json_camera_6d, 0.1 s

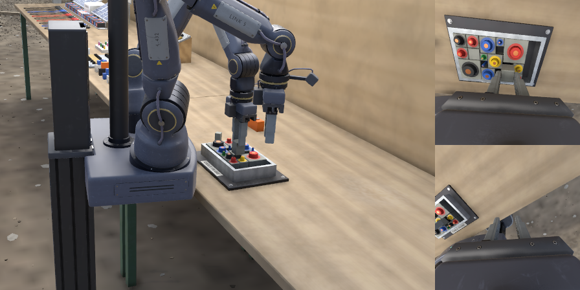R 123 -24 1359, -5 93 36, -3 35 -93, 33. L 63 -17 1692, -5 93 36, 43 34 -83, 28. Base. Camera 1534, 5 -93 -35
{"right": {"position": [0.123, -0.024, 1.359], "rotation": [0.998, 0.056, -0.011, -0.031, 0.354, -0.935], "gripper": 0.033}, "left": {"position": [0.063, -0.017, 1.692], "rotation": [0.901, -0.117, 0.418, 0.432, 0.343, -0.834], "gripper": 0.028}, "base": [0.000, 0.000, 0.000]}

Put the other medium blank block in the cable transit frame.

{"right": {"position": [0.123, -0.024, 1.359], "rotation": [0.998, 0.056, -0.011, -0.030, 0.354, -0.935], "gripper": 0.033}, "left": {"position": [0.063, -0.013, 1.694], "rotation": [0.901, -0.117, 0.418, 0.432, 0.343, -0.834], "gripper": 0.018}, "base": [0.000, 0.000, 0.000]}
